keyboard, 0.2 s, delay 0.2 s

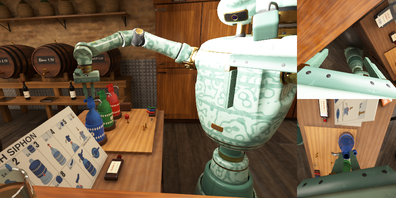R -299 252 805, 0 100 0, -98 0 -19, 20. L 190 122 273, 0 100 0, -56 0 83, 110. Base. Camera 531, -1 33 95, 100 4 0

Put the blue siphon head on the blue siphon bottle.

R> f2 x20
